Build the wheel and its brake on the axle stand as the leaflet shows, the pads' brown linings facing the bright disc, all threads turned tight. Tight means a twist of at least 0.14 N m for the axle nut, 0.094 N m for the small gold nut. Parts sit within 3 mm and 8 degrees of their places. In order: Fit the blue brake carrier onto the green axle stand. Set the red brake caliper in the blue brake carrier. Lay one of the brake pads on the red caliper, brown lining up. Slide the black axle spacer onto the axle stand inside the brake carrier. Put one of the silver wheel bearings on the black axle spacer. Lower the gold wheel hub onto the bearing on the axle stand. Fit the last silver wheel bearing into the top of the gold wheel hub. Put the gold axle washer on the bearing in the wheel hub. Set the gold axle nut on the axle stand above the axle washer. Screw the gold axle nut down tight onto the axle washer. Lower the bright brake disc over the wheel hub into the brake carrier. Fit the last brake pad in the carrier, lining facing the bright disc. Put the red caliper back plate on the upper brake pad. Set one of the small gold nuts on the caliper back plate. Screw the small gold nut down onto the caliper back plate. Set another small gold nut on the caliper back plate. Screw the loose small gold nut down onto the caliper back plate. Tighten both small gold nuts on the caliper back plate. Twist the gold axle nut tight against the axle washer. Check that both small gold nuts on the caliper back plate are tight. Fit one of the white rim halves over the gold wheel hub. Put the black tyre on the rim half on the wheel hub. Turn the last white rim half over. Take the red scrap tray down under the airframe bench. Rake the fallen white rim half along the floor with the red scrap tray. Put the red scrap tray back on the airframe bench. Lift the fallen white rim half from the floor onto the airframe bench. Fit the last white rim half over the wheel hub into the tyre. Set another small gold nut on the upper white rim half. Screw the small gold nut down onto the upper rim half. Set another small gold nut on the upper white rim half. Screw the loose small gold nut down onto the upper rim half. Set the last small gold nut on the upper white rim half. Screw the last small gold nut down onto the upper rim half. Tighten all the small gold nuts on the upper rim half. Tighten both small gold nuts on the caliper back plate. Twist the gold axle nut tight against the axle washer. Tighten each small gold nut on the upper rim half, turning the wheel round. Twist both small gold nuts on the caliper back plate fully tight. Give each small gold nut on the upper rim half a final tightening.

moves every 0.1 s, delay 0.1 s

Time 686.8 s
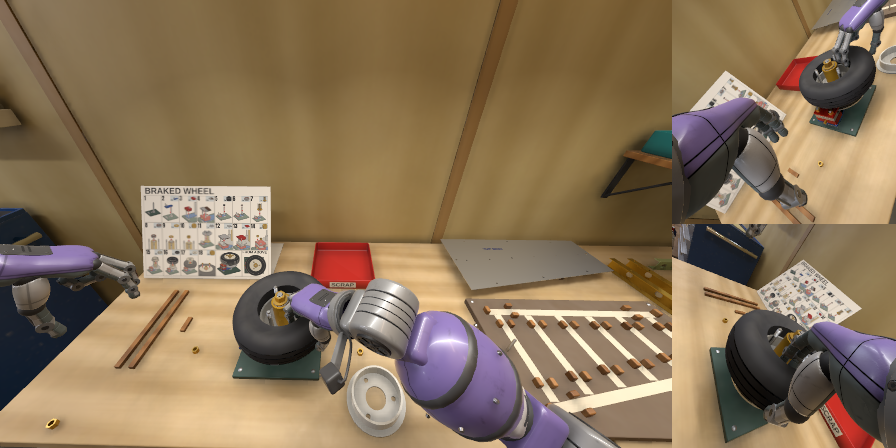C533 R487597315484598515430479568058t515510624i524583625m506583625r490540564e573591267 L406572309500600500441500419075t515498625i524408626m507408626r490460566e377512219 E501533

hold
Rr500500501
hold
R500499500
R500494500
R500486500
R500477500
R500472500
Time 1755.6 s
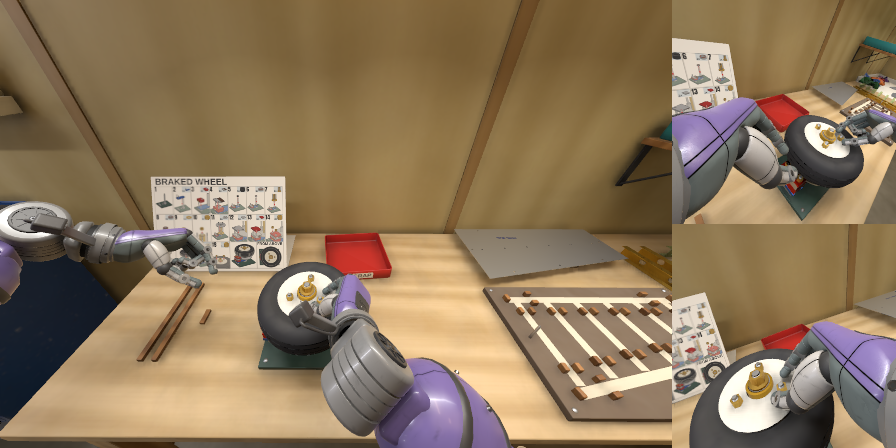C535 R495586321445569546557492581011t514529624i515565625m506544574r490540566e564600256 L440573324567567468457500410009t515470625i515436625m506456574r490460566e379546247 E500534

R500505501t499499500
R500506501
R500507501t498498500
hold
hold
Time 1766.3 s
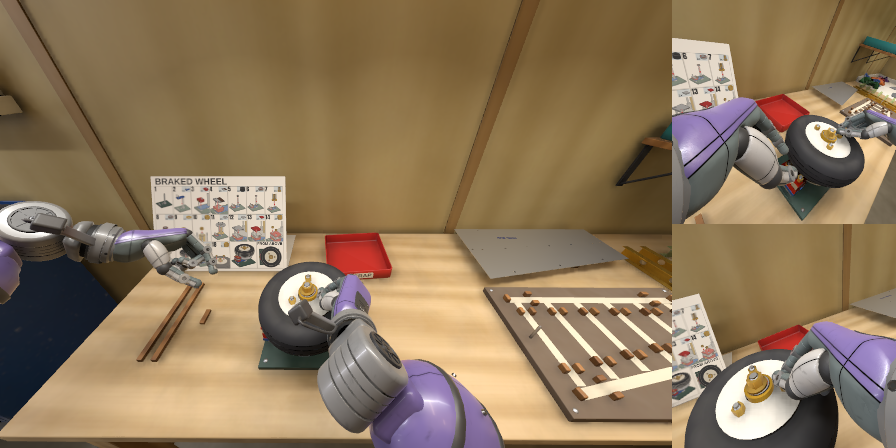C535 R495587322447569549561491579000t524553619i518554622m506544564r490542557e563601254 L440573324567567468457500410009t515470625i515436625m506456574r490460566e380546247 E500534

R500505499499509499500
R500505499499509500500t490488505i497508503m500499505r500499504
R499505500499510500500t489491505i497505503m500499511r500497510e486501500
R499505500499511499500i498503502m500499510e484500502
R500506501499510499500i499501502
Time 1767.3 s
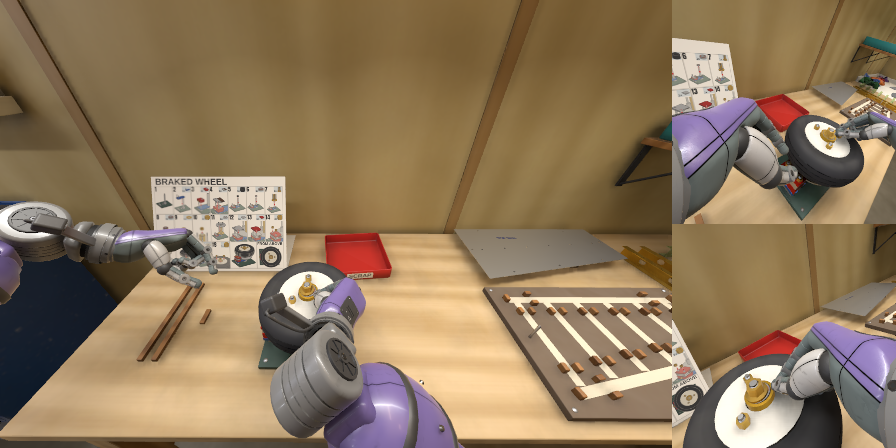C535 R495587323459568560577491563000t520545624i517552624m506543573r490541565e551602256 L440573324567567468457500410009t515470625i515436625m506456574r490460566e379546247 E500534

R501505500t498524487i503480489
R501503500t496510494i501491495m500500501r500500501
R501502500t493490500i499506501m500500502r500500503
R501501500t493481501i498514502m500500502r500500503
Rm500500502
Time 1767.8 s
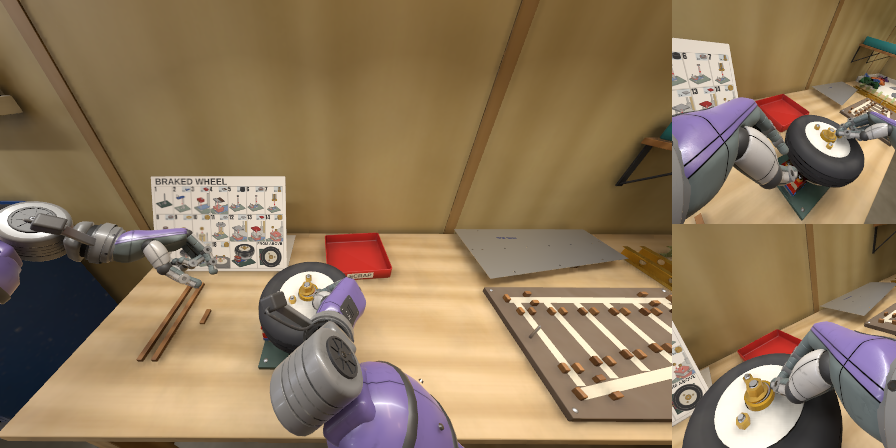C535 R495587323459569560577491563000t520541623i517553623m506543572r490540565e551602256 L440573324567567468457500410009t515470625i515436625m506456574r490460566e380546247 E500534

Rt497488501i498514503
Rt498495501i499505501
Ri499501501
Ri500499500
hold
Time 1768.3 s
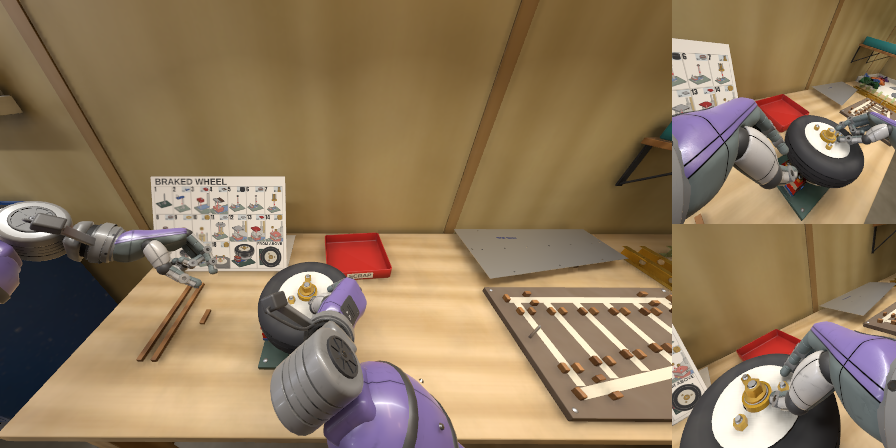C535 R495587323459569560578492563013t516528624i515567626m507543574r490540566e551602256 L440573324567567468457500410009t515470625i515436625m506456574r490460566e379546247 E500534

Rt498498500
hold
hold
hold
hold
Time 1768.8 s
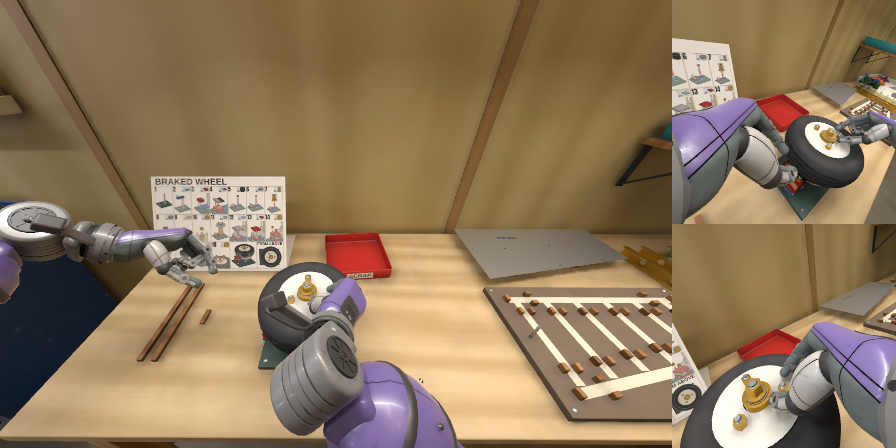C535 R495587323459569560578492563013t516527624i515567626m507543574r490540566e551602256 L440573324567567468457500410009t515470625i515436625m506456574r490460566e379546247 E500534

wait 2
Rt497499500
R500501500500499499500
R502502499500496499500
R503502500500492500500t497500500
R504502502500490500500
R503502504500488500500t496500500
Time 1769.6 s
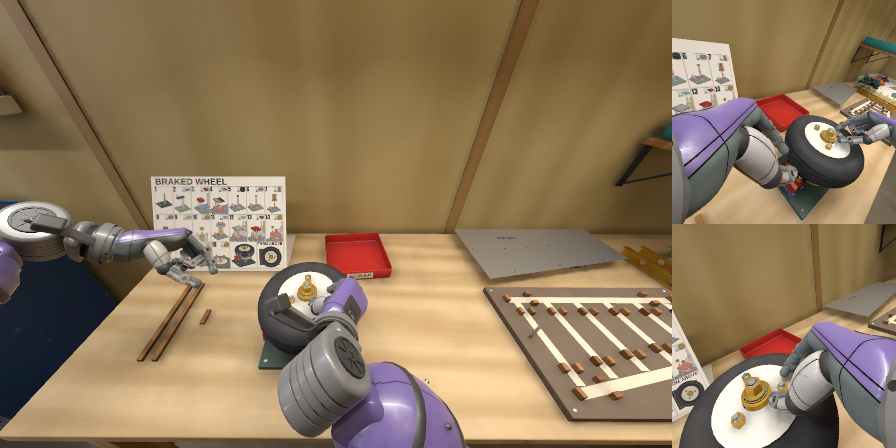C535 R496587323456569557574491567013t516527624i515566626m506543574r490540566e553602255 L440573324567567468457500410009t515470625i515436625m506456574r490460566e379546247 E500534

R503502506500486499500t495500500e527495503
R504502507500485499500e530493504
R504502508500484500500e531492504
R504502509500482500500
R503502510500481499500t494503500
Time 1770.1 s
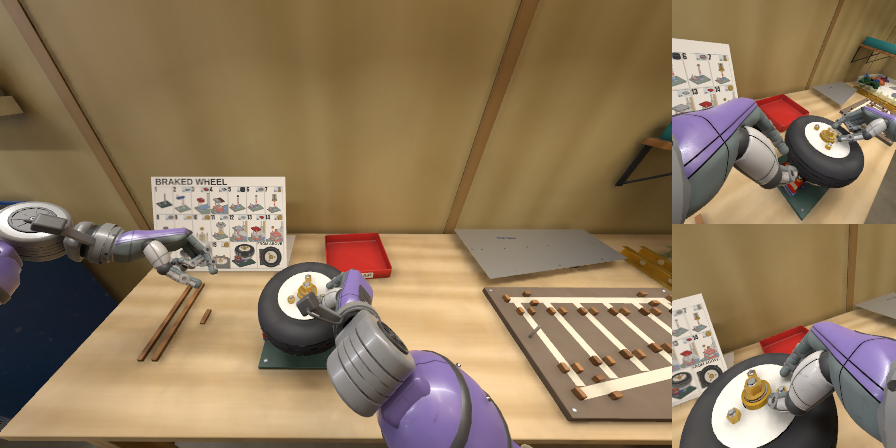C535 R496587325443569545555492583015t517525625i515566626m506543574r490540566e566599256 L440574324567567468457500410009t515470625i515436625m506456574r490460566e379546247 E500534

R503502510500482499500t494505499
R503502509500485500500t493506499
R503503508500487500500t493508498
R503503507500489499500t493510498
R503502508501489499500t492511497
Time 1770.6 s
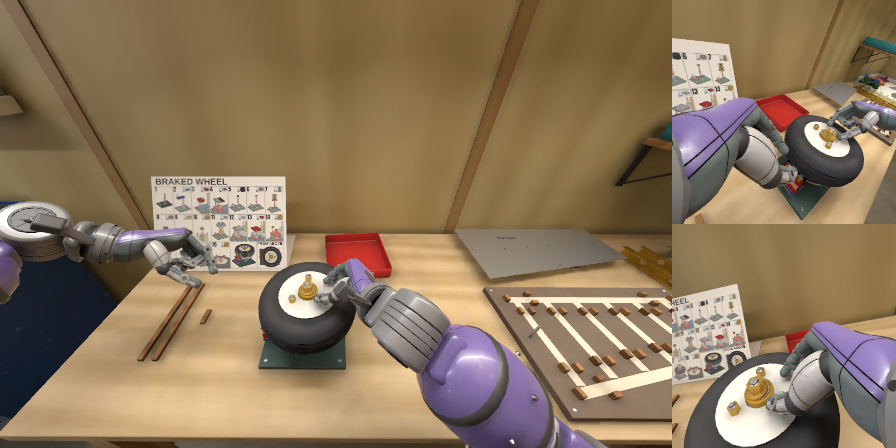C535 R496587328432569526529492595018t517522626i515566626m506543574r490540566e579594259 L440573324567567468457500410009t515470625i515436625m506456574r490460566e380546247 E500534

R501502508501489499500t494509498
R501502507500489499500t496505499e516486507
R501503507500489499500t498502500e515486507
R499503507500489500500t501498500e512487507
R497503506500489500500
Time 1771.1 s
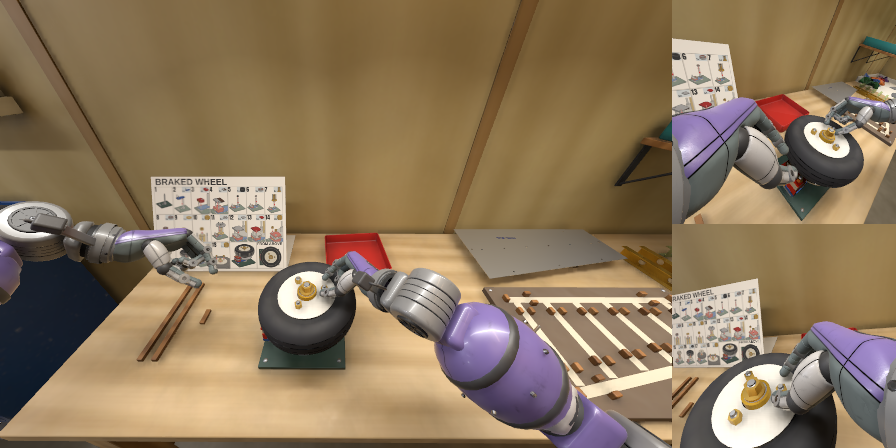C535 R496587330429569513510491599010t514530624i516567626m507543574r490540566e586588262 L440573324567567468457500410009t515470625i515436625m506456574r490460566e379546247 E500534

R497502505500489500500
R497502505500489500500
R498501505501489500500
R498501505501489500500
R496502505500489500500
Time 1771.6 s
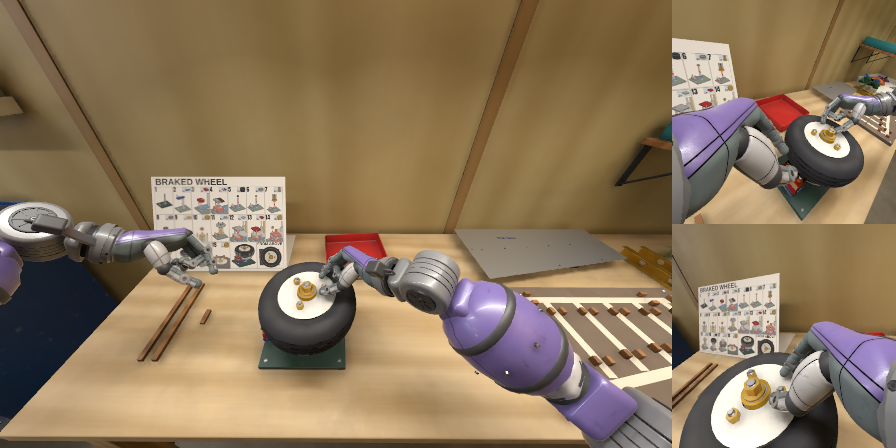C535 R495587332428569499490491599014t516527624i515567626m507543574r490540566e591582266 L440574324567567468457500410009t515470625i515436625m506456574r490460566e379546247 E500534

R495502506500489500500
R495502506500488500500
R494503506500485500500
R493503507500482500500
R492503506500481500500
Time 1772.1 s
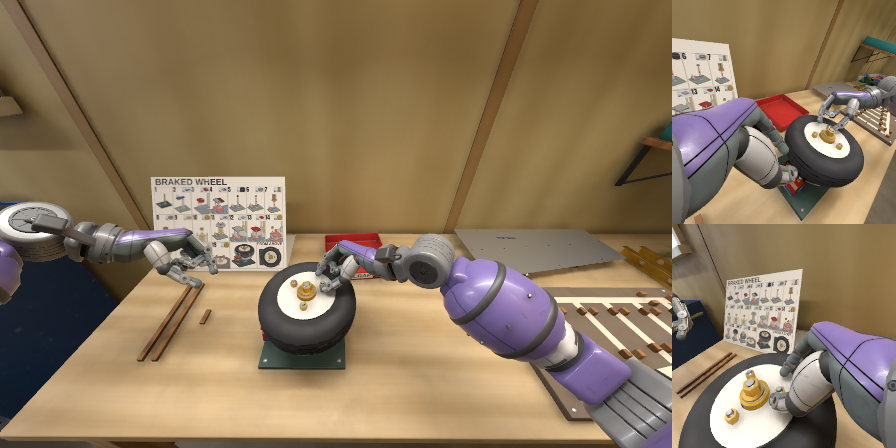C535 R494587334430569483468492594014t515526624i516567626m507543574r490540566e591575272 L440574324567567468457500410010t515470625i516436625m507456575r490460566e379546247 E500534

R491502505500482500500
R490502504500483500500
R490502503501485500500
R492502502501487500500
R493502502500488500500
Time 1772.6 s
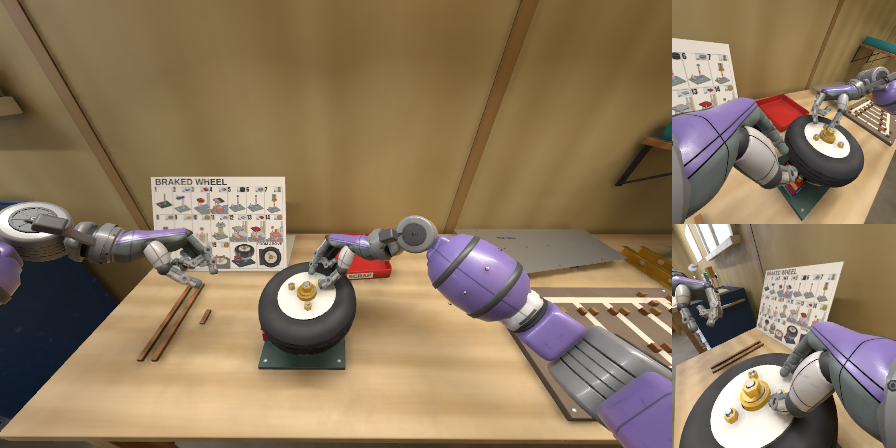C535 R492587336439569462441492580016t515524624i515567626m507543574r490540566e584572281 L440574324567567468457500410010t515470625i515436625m506456574r490460566e379546247 E500534

R493503502500490500500t500504500
R493503501500493500500
R495503500501496500500
Rt499506500
hold
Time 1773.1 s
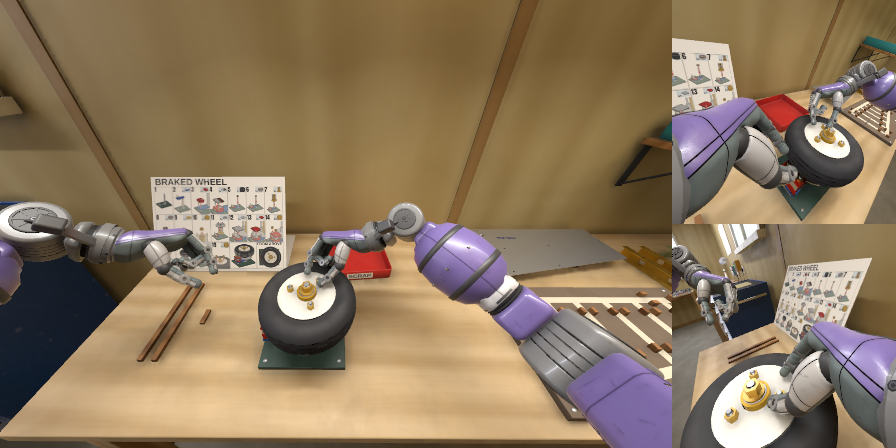C535 R490587337445569453429492570017t516523625i516567626m507543574r490540566e578570285 L440574324567567468457500410010t515470625i516436625m507456574r490460566e379546247 E500534

Rt499502500
hold
hold
hold
hold
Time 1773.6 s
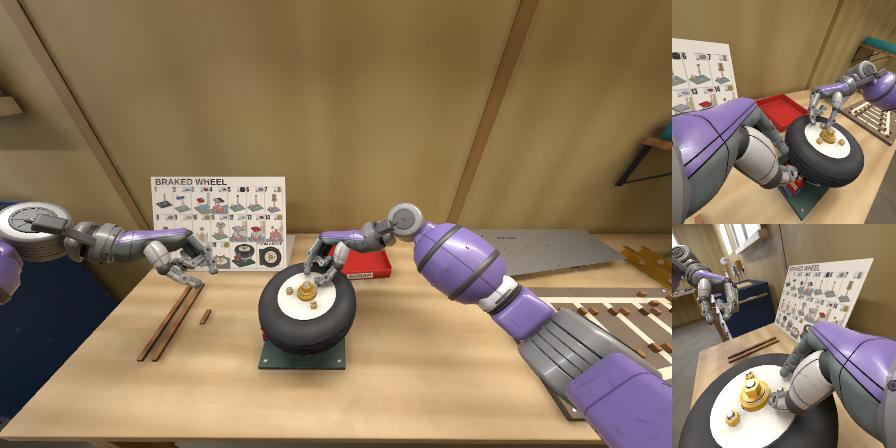C535 R490587337446569453429491570014t516526625i515567626m507543574r490540566e578570285 L440574324567567468457500410009t515470625i515436625m506456574r490460566e379546247 E500534

hold
R499500500
R500495500
R501489499499502500500t498501500
R506488497498509499500
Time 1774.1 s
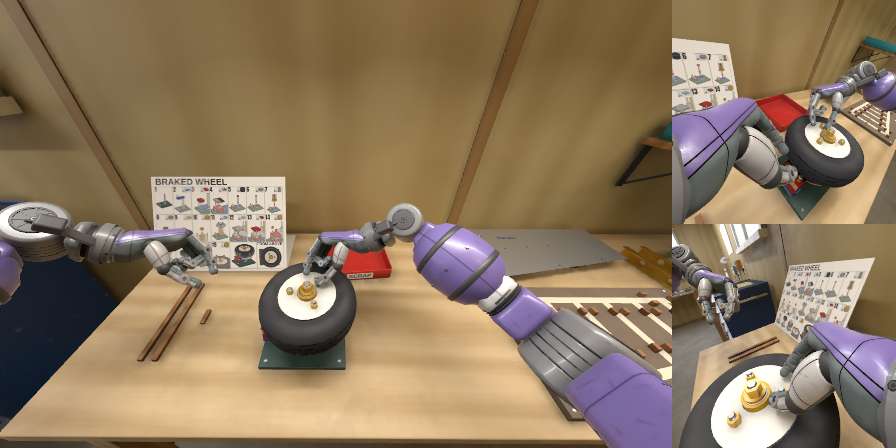C535 R490587336446569453429492570014t516526625i515567626m506543574r490540566e578570285 L440574324567567468457500410009t515470625i515436625m506456574r490460566e379546247 E500534

R511492494498515498500
R514496491497518498500
R514497491497519498500e529496484
R513498491497519498500t501500500e527495484
R511499490497519499500
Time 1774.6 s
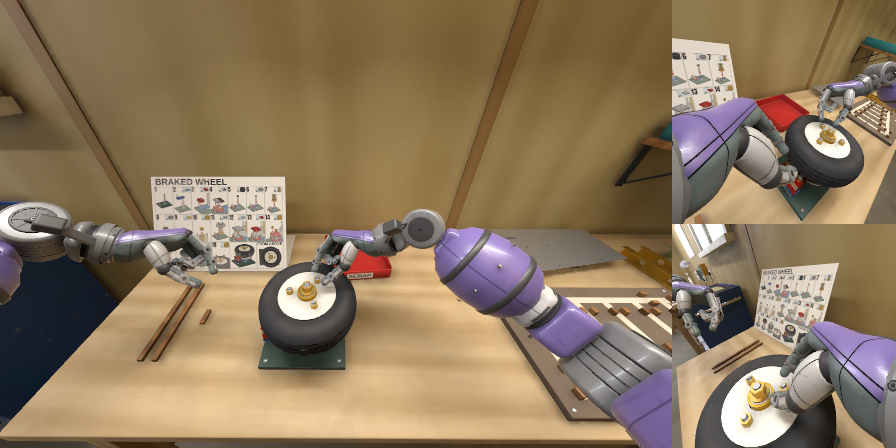C535 R494583333437570465448497585012t514528625i515567626m506543574r490540566e589569279 L440574324567567468457500410009t515470625i515436625m506456574r490460566e379546247 E500534

R507499488498519499500
R504500488499519499500
R501500487499519500500
R500500487499519500500
R500500488500519500500
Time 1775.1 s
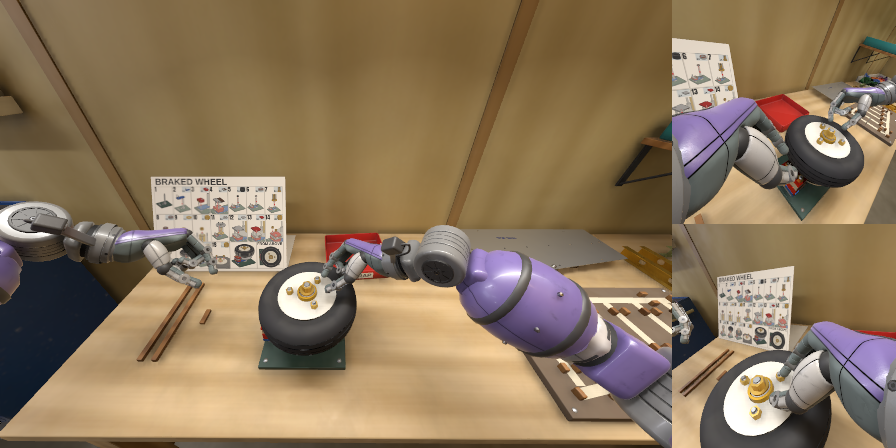C535 R498582328430570486480500598012t515528625i515567626m506543574r490540566e597571271 L440574324567567468457500410009t515470625i515436625m506456574r490460566e379546247 E500534

R499500488500519500500
R498501488501519500500
R496501489501519500500
R493501490502519500500e476520500
R491501491503519499500e470520503
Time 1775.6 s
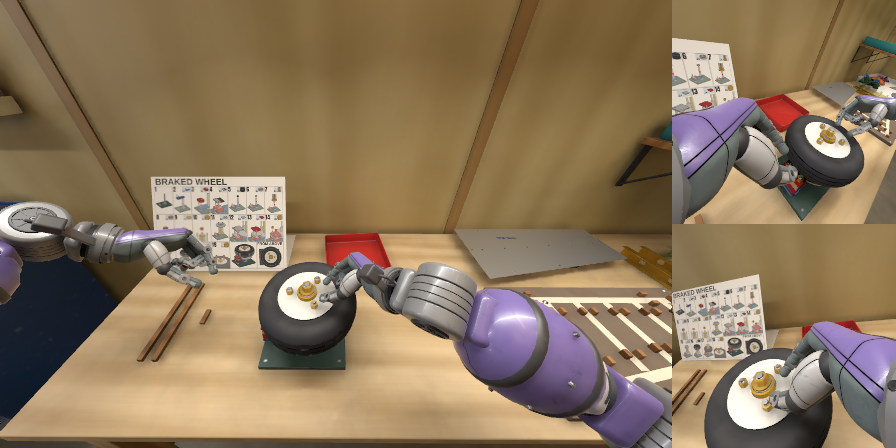C535 R497582323429570511514499599012t515528625i515567626m506543574r490540566e592580267 L440574324567567468457500410009t515470625i515436625m506456574r490460566e379546247 E500534

R490502492504519498500e465520504
R489502492504519498500e462519503
R489504492504517499500e465516501
R491507494503513499500e472513499
R495510497501508499500
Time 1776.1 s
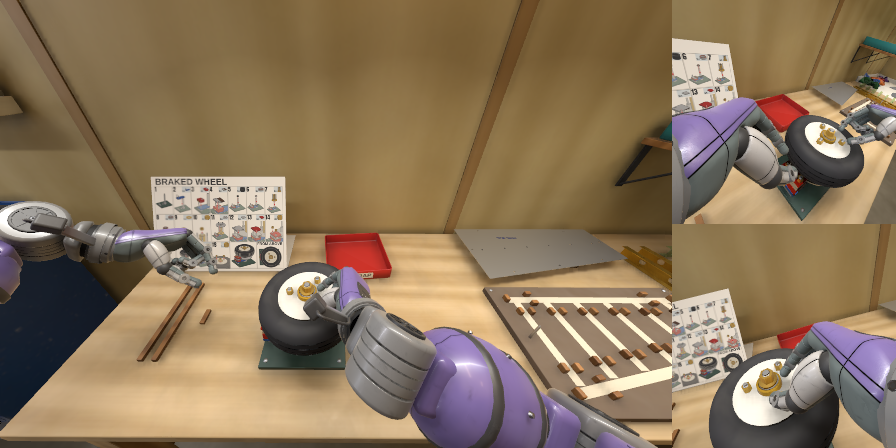C535 R492583319438569538546493588012t515528625i515567626m506543574r490540566e575590268 L440573324567567468457500410009t515470625i515436625m506456574r490460566e379546247 E500534

R498510499
R500507500
hold
hold
Rt499500500
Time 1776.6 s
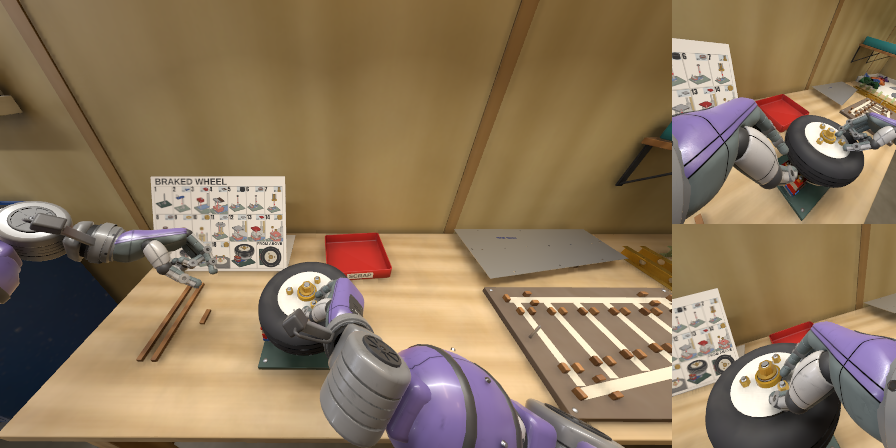C535 R491587319442569542552492585012t516528625i515567626m506543574r490540566e571592266 L440573324567567468457500410009t515470625i515436625m506456574r490460566e379546247 E500534

hold
Rt499501500i500499500
R503501501t499506499i500495499
R506502502500499500500t500510497i501490497m500500497r500500497
R507502503500498500500t499500500i500499500m500500501r500500501
R507501505m500500501r500500501
R508501507500499500500
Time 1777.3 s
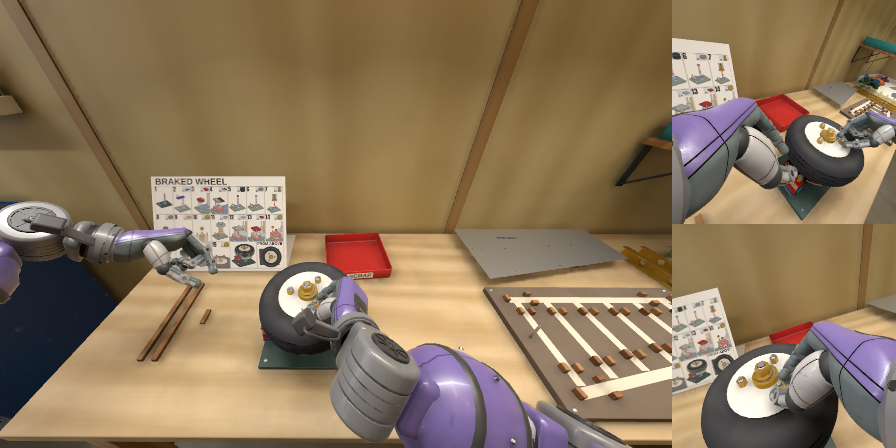C535 R493587319441569541550492586008t517530624i516562625m507543573r490540565e574592266 L440573324567567468457500410009t515470625i515436625m506456574r490460566e379546247 E500534

R508501509500499500500t497500499
R507502509500498499500t496503499
R506501510t495507499
R505502509t495510498
R504503509500500499500t494513498
